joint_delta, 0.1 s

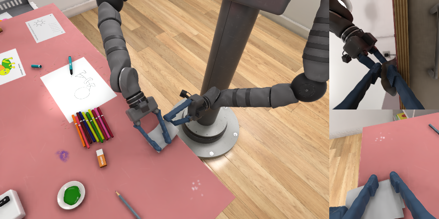R joints 49 32 -75 83 -102 38 -50, 581 -1 21, 25 73 -64, 94 -33 -1, 28. L joints 31 19 -99 79 -60 -85 -134, 497 -28 28, 91 -36 21, 29 18 -94, 14. Camera 842 165 696, -48 -29 -83, -53 85 1

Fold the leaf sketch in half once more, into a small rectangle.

R498499499496499498498501 L483517497522495487500501
